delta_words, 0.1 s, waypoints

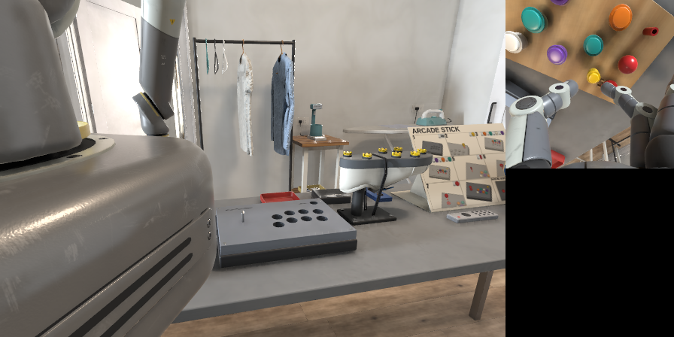R -253 295 670, 0 100 0, -79 0 62, 34, tips 0 -30 176, 30 121 160, 0 28 178, -30 121 160. Base. Camera 377, 0 27 96, 100 2 0

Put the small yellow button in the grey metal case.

R left 8 down 1 away 3 ccw 3 open 1t500500500i500505496m500500500r500505496 B501500500
